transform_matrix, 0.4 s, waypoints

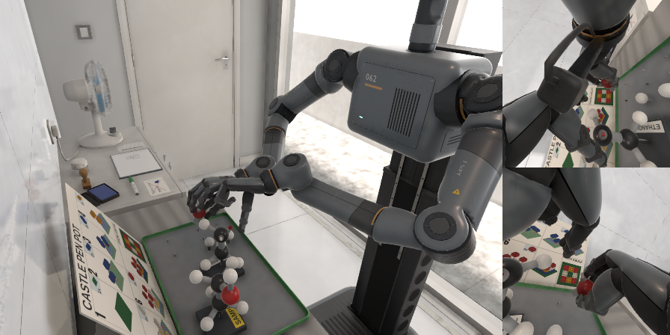R 578 -197 929, 62 6 -79, 74 -39 55, 30, tips 16 25 123, 26 70 124, 6 72 124, -14 43 56. L 559 -92 974, 66 16 -74, -55 77 -32, 96, tips 17 13 122, 29 -103 125, 6 -107 125, -13 -40 67. Base. Camera 838 536 1481, -44 -76 -47, -87 49 2
right matrix: 0.277 0.738 0.616 0.578 0.917 -0.395 0.061 -0.197 0.288 0.547 -0.786 0.929; gripper: 0.030; thumb: 0.016 0.025 0.123; index: 0.026 0.070 0.124; middle: 0.006 0.072 0.124; ring: -0.014 0.043 0.056
left matrix: -0.516 -0.549 0.658 0.559 -0.612 0.773 0.164 -0.092 -0.599 -0.318 -0.735 0.974; gripper: 0.096; thumb: 0.017 0.013 0.122; index: 0.029 -0.103 0.125; middle: 0.006 -0.107 0.125; ring: -0.013 -0.040 0.067
base: 0.000 0.000 0.000

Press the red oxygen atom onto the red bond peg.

right matrix: 0.298 0.723 0.624 0.576 0.904 -0.424 0.059 -0.193 0.307 0.546 -0.780 0.932; gripper: 0.015; thumb: 0.019 0.049 0.115; index: 0.025 0.058 0.121; middle: 0.006 0.059 0.120; ring: -0.013 0.043 0.056
left matrix: -0.539 -0.597 0.595 0.560 -0.668 0.733 0.130 -0.080 -0.513 -0.327 -0.793 0.983; index: 0.029 -0.106 0.123
